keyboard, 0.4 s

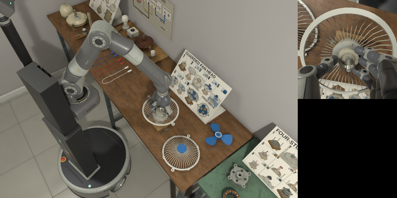R 74 1254 843, 0 100 0, -71 0 70, 51, tips 0 -35 175, 30 26 176, 0 39 178, -30 25 176. Base. Camera 1388, 0 80 60, 100 0 0

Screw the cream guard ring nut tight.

> f1 s1 e46 x14 thumb 0 -11 3 index 0 5 1 middle 0 5 2 ring 0 6 2
